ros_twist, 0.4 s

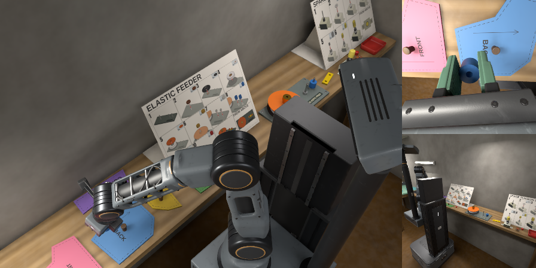R 319 -309 921, 6 -33 -94, -98 -20 0, 27. Base. Camera 481 264 1906, -45 -48 -75, -73 68 0

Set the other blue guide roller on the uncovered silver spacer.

twist: {linear: {x: 0.000, y: 0.000, z: 0.000}, angular: {x: 0.00, y: 0.00, z: 0.00}}
gripper: {position: 0.000}
cmd_vel: {linear: {x: -0.181, y: 0.004}, angular: {z: -0.099}}
